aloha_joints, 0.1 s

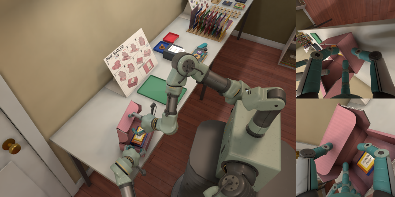R joints 125 -8 -137 119 -147 87 115, 538 -31 157, 80 -21 -56, -57 -2 -82, 70, tips 0 -45 147, 36 21 146, -36 21 147. L joints 53 43 -52 106 -110 80 121, 485 88 71, 6 -72 -69, -6 69 -72, 36, tips 0 26 147, 23 -14 147, -22 -13 146. Torso joints 265. Base. Camera 228 570 1105, 24 -62 -75, -93 -36 0
[0.918, 0.752, -0.916, 1.847, -1.915, 1.391, 2.116, 0.25, 0.000, 0.026, 0.147, 0.023, -0.014, 0.147, -0.022, -0.013, 0.146, 2.189, -0.147, -2.385, 2.070, -2.559, 1.515, 2.004, 0.49, 0.000, -0.045, 0.147, 0.036, 0.021, 0.146, -0.036, 0.021, 0.147, 0.265, 0.000, 0.000, 0.000]

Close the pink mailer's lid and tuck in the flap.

[0.914, 0.741, -0.937, 1.829, -1.924, 1.401, 2.106, 0.27, 0.000, 0.026, 0.147, 0.029, 0.009, 0.143, -0.022, -0.014, 0.147, 2.171, -0.137, -2.386, 2.052, -2.542, 1.492, 1.982, 0.46, 0.000, -0.039, 0.147, 0.036, 0.021, 0.146, -0.036, 0.021, 0.146, 0.264, 0.000, 0.000, 0.000]
